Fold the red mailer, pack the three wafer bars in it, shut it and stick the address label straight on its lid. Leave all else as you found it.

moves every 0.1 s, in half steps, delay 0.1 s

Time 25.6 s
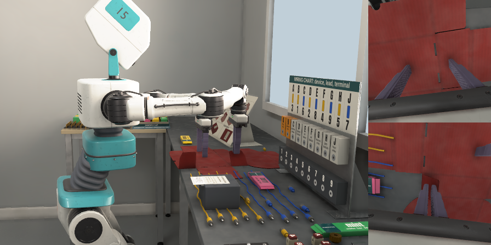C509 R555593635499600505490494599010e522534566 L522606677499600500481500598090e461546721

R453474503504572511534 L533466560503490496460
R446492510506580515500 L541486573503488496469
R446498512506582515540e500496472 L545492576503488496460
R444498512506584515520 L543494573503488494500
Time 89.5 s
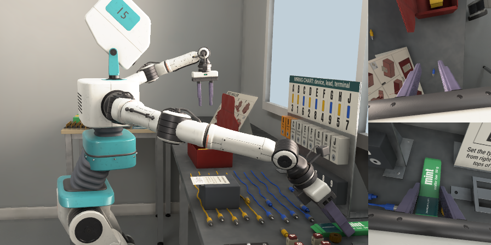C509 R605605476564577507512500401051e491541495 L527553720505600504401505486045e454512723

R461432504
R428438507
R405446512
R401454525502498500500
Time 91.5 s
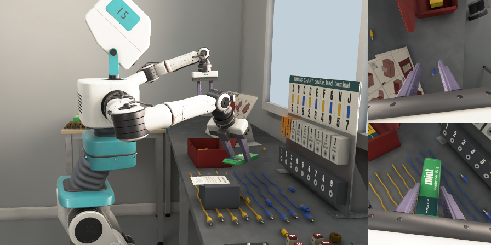C509 R546580561535580548582500442051e465536482 L527553720505600504401505486045e454512723

R453494610500468502500
R455494610502468502500
R459494609502468502500e579494540
R463496610500468502500e585488550 Le500498500
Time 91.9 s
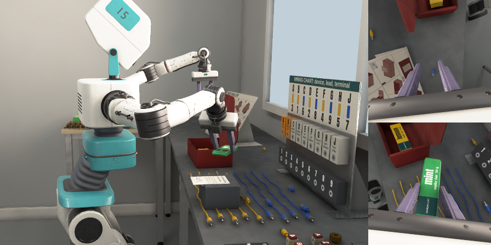C509 R536578585521581555593501464051e479536487 L527553720505600504401505486045e454512723

R472500613502470500500
R482502615504474499500
R486504615506476499500
R490504616506478499500
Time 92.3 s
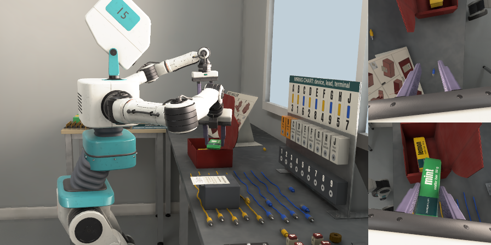C509 R529578610507581558599501486051e498534500 L527553720505600504401505486045e454512723

R492506616506478499500e567498587
R494506616507476497500
R494504614507476497500
R494504606506480499500
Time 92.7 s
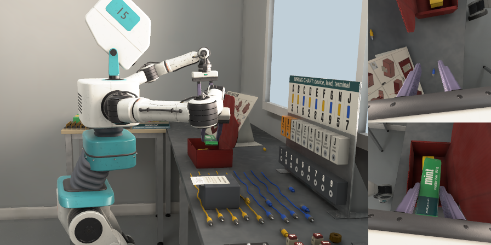C509 R527579635497579562600501504051e514534520 L527553720505600504401505486045e454512723

R496504566506488499500
hold
R504498499
hold
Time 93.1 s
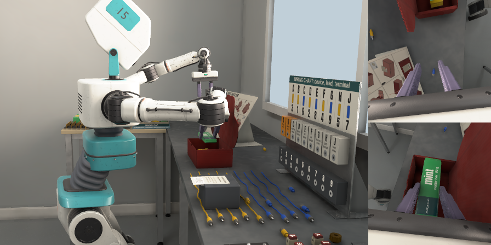C509 R525580650491577564599500514051e519536534 L527553720505600504401505486045e454512723

R502506500
R500542498
R501576496
R500574498
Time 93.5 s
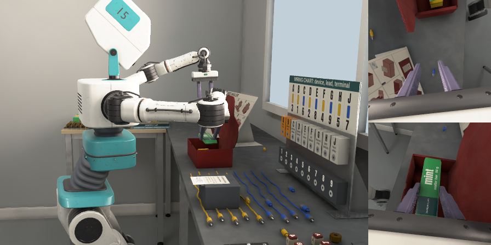C509 R526584650491576564599500514051e519538533 L527553720505600504401505486045e454512723

R500550500500500500518e500512502
R500526500e500500500
Re500500500
hold
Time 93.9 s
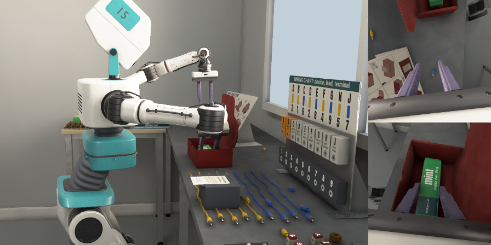C509 R526596650491576564599500514061e519542533 L527553720505600504401505486045e454512723

hold
hold
R501446496 L525500469500500498500
R502398484494500499497 L548500437
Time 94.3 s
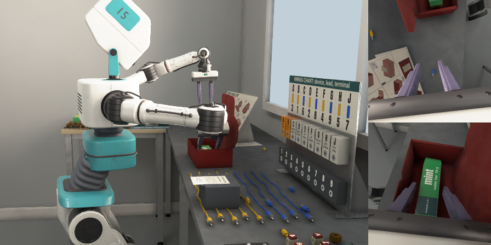C509 R525595650491577564599500514069e519542533 L528553720505600504401505486045e454512723

R502400446473502494500 L557500422501500496500
R502428407447502488500 L553500429
R504444381433502486497 L531500458
R508450370429502485500 L510502487
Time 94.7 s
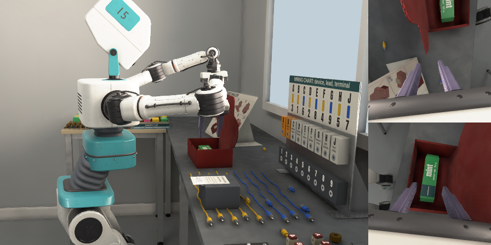C509 R527575636498591542599497513063e518527533 L539553704507600504401507486045e464511711

R520448372433502486496e488424523 L502500502500500498500
R539446380443502487500e486438514
R564448401467502493497e486464498
R586450428486500498500
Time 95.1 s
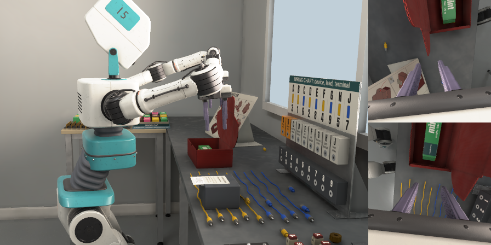C509 R533563609508600501599492514056e516512536 L540553704507600504401508486045e465511710

R597452474496500501497
R593458516 L500500500
R559476523498500498497
R523494510
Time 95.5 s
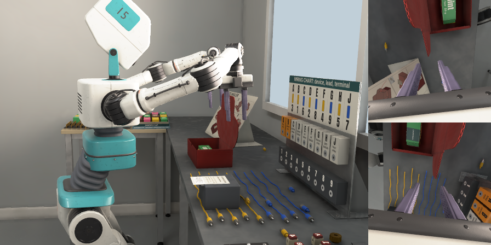C509 R552553606507600498599493513050e516508541 L540553704507600504401508486045e465511710

R504502501500500498497
hold
R501504506498500500490 L501504496500500500492
R501520522 L503520478500500502500
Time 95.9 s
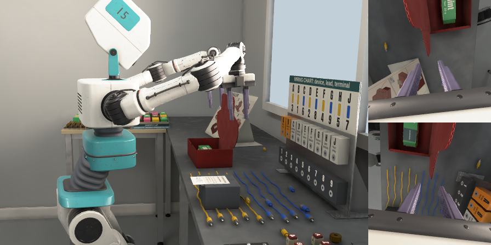C509 R553553606508600498599492513038e516508543 L540553704507600504401508486045e465511710

R500538542500498502491 L508536459500500502483
R500546553 L512546449500500502500
R498542550500498502471 L509544453499502504460
R497526532 L505526470500502502472
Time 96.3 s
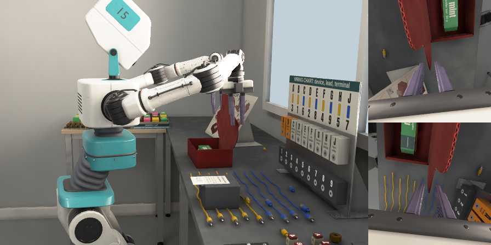C509 R553561615507600497599494514018e518510550 L542561695506600504401506487018e467514708

hold
hold
R501506508502504500500 L502506490498496500500
R491506507504526501500 L494506489496474499500
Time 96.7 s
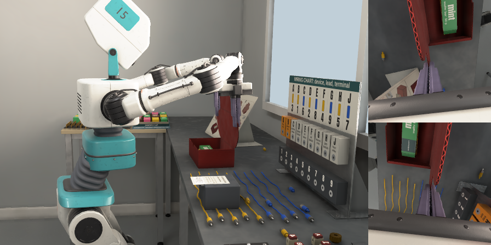C509 R553562617506600496599494514002e518511553 L542562694505600505401506486002e468515707

R481508507506550499500 L484506485496450497500
R476508510507562497500 L481508481495440495500
R476508512509566495500e496488489 L481508479495436495500
R475508516509566495500 L481508477493436495500
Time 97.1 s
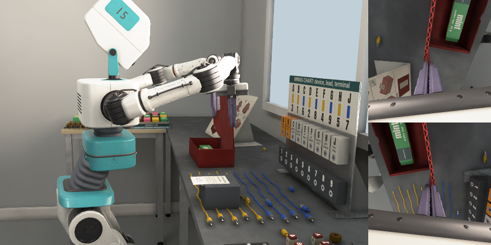C509 R548563617507600497597493477002e518511551 L538563693506600505413507451002e466515711

R475508518509564495500 L480508475493436493500
R475510520511564494500 L480510473491438491500
R477510521511564492500 L482510473491438491500
R477510521512562490500 L482510471490438488500
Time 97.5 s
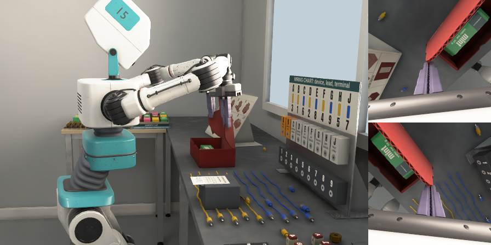C509 R543564620510599498574491434002e517508549 L533564689510599504447509416002e462515717

R479512521514562490500 L484510471490438488500
R480512523516562488500 L486510472488438486500
R480512523518560487500 L486512474486440484500
R483516522519556479500 L488516476488444476500
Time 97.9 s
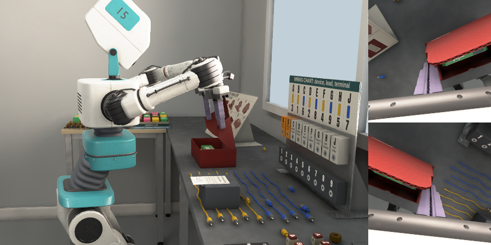C509 R538566624519598502536495407002e516506549 L530566683519598504492505400002e457516722

R483520518520548473500e490480496 L489520480488452470500
R488522510514528472500 L492520489492472470500
R495520503508510475500 L496520497500490476500
R500520500504502476500 L500518500503498478500e477506521
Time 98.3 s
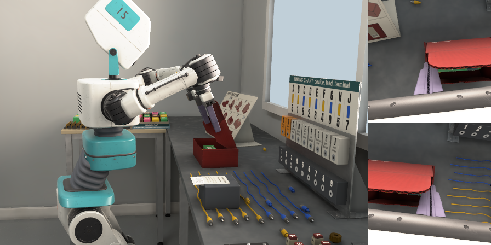C509 R535570627538592506508503400002e515503548 L527570680538592505520497402002e451519729

R502520498504500476500 L500518500504500476500
R502520498504500476500 L502518502504500476500
R504520499504500476500 L504518503504498476500
R504520501504500476500 L504520503501498478500
